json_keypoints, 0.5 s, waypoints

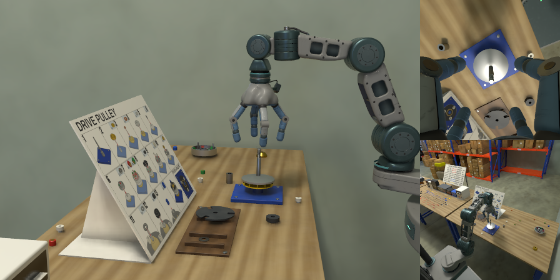R 601 3 184, 0 -2 -100, -37 93 -2, 107, tips 0 -63 158, 64 0 158, 0 63 157, -63 0 158. Base. Camera 362 1422 473, 26 -94 -21, -96 -27 1
{"arm": {"points": [601.4, 4.8, 304.2, 624.4, -56.4, 185.2, 577.6, 61.7, 183.3], "thumb": [0.0, -63.0, 157.6], "index": [63.5, 0.0, 157.7], "middle": [0.0, 63.1, 157.5], "ring": [-63.0, 0.0, 157.6]}, "base": [0.0, 0.0, 0.000]}

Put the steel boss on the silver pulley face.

{"arm": {"points": [621.0, -12.7, 308.3, 629.6, -55.3, 189.0, 611.8, 25.4, 187.6], "thumb": [0.0, -39.2, 157.7], "index": [41.3, 0.0, 157.8], "middle": [0.0, 40.3, 157.6], "ring": [-40.2, 0.0, 157.7]}}
